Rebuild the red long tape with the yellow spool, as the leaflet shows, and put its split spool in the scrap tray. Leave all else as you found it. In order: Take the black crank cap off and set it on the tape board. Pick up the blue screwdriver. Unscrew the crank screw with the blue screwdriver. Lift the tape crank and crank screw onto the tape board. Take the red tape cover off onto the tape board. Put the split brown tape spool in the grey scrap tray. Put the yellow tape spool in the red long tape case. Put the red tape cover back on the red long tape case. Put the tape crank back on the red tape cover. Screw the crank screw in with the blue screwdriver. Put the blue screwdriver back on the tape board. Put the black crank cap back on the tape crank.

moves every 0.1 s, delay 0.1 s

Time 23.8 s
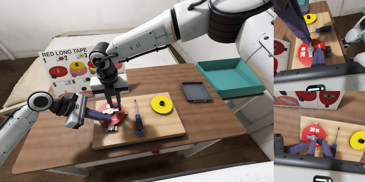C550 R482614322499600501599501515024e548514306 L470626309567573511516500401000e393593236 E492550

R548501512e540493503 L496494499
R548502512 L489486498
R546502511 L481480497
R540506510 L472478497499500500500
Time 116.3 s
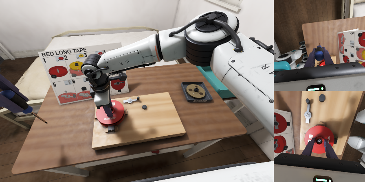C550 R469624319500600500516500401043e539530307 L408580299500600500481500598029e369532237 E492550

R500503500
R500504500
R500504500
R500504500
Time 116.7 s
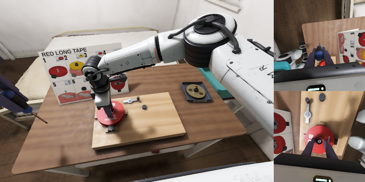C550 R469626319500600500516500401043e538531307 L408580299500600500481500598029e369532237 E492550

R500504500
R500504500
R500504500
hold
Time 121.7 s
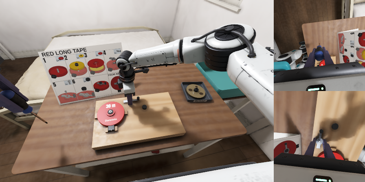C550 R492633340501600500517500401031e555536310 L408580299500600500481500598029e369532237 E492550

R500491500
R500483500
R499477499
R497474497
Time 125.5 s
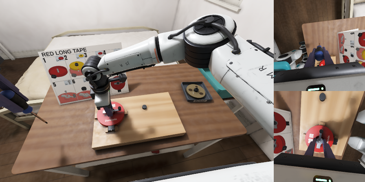C550 R469625319500600500517500401031e539531307 L408580299500600500481500598029e369532237 E492550

R500500500500500500517
hold
hold
hold
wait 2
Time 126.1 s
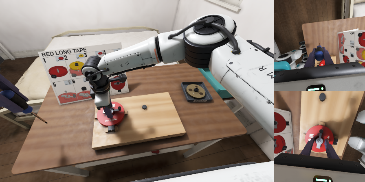C550 R469625319500600500517500401048e539531307 L408580299500600500481500598029e369532237 E492550

R500499500
R500495500
R501488501
R503478501500498500500
R506473500500496500500
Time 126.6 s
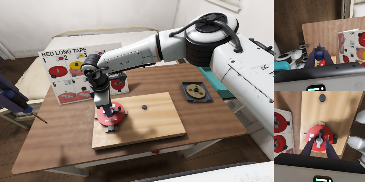C550 R470621319500600500517500402048e540528307 L408580299500600500481500598029e369532237 E492550

R512477500500492500500
R519484502500488500500
R525490503500485500500
R528495502499482500500 L503500501
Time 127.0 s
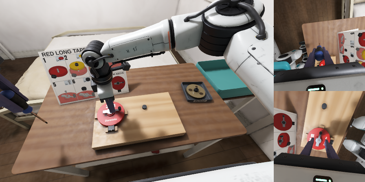C550 R476612319499600501532501405048e549522308 L408580299500600500481500598029e369532237 E492550

R528497502499482499500 L508500503
R529497502500482499500 L517499506
R529497503500482500500 L530499509
R529497503500482500500 L541499513
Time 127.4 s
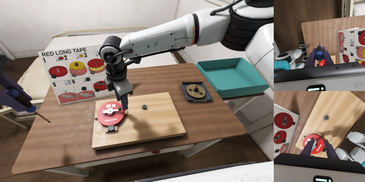C550 R491610321499600501560501420048e563521309 L416580301500600500481500598029e371531244 E492550

R529498502499481499500 L547498516
R529497502499481499500 L550498516
R528497503500482500500e526496496 L551499516e526492539
R529497503500482500500 L551498517e529490537
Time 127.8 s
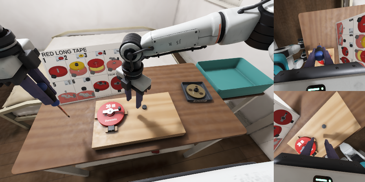C550 R503609322499600500580501441048e575520308 L437580308500600499481501598029e381529262 E492550

R529497502500482499500 L551498517
R529497502500482499500 L550499516
R529497502500482499500 L548500516
R529497502500482500500 L542502514
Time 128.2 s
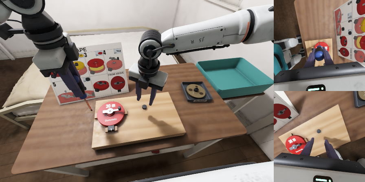C550 R515607322500600500593501462048e587520305 L457579315500600499481501598029e397526278 E492550

R529497503500482500500 L531505510
R528497503500482499500 L519506506
R528496502500482499500 L508506503
R528497502499482499500e522498488 L502505501
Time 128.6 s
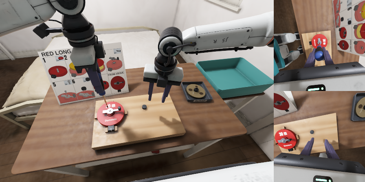C550 R527606324500600500599501490048e599521300 L469581319500600500481500598029e405526283 E492550

R525497502500483500500
R520498502500486500500
R514499501500491499500
R508499501500496499500
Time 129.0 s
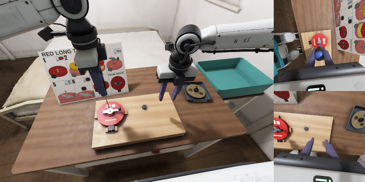C550 R538605325499600500599501514048e606521295 L469582319500600500481500598029e404527283 E492550

hold
hold
hold
L499502500
L499505499
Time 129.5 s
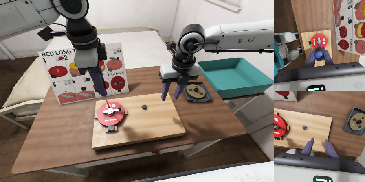C550 R539605325500600500599500515048e606521295 L469583319500600500481500598029e404527283 E492550

L499508499
L500509500
L500507500
L500504500
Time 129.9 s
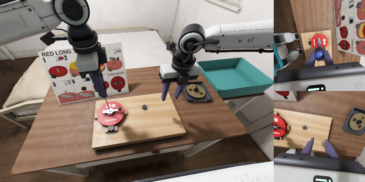C550 R539605325500600500599500515048e606521295 L469586319500600500481500598029e404529283 E492550

L500503500501500500500
L500504500
L500505500
L500505500500504500500
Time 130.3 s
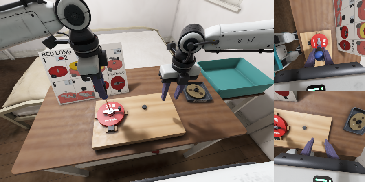C550 R539605325500600500599500515048e606521295 L469588319500600500481500598029e404530283 E492550

L500504500500523500500
L499504500500543500500e500500500
L500504500500552500500
L500504500500555500500
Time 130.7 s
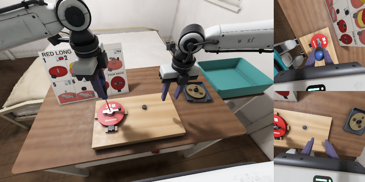C550 R539605325500600500599500515048e606522295 L469588319500600500534500594029e403530283 E492550

L500504500500556500500
L500504500500555500500
L500504500500555500500e500502500
L500504500500555500500
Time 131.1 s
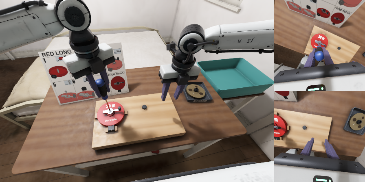C550 R539605325500600500599500515048e606522295 L469588319500600500587500548029e404531283 E492550

L500504500500555500500
L500504500500556500500
L500504500500556500500
L500504500500555500500e500501500
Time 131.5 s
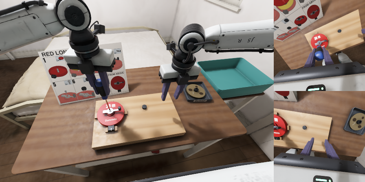C550 R539605325500600500599500515048e606521295 L469587319500600500595500468029e404533283 E492550

L500504500500555500500
L500504500500555500500
L500504500500555500500
L500504500500555500500e500502500
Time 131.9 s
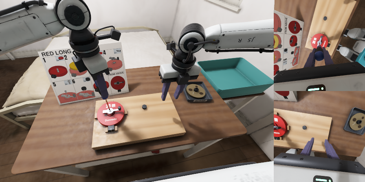C550 R539604325500600500599500515048e606521295 L469587319500600500532500405029e404533284 E492550

L500504500500556500500e500500500
L500504499500556501500
L500504499500555501500
L499504500500555500500
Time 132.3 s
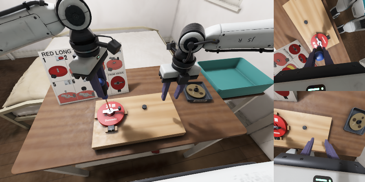C550 R539604325500600500599500515048e606521295 L469587319500600500452500412029e404534284 E492550

L499504500500555500500
L499504500500555500500e500500500
L499504500500555501500
L499504500500555501500
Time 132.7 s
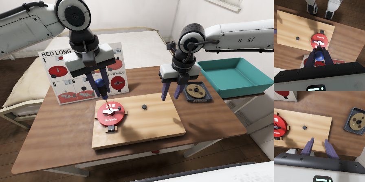C550 R539605325500600500599500515048e606522295 L469588319500600500403500476029e404534284 E492550

L499504500500556500500
L499505500500556500500
L500505500500555501500e500501500
L500505500501551501500
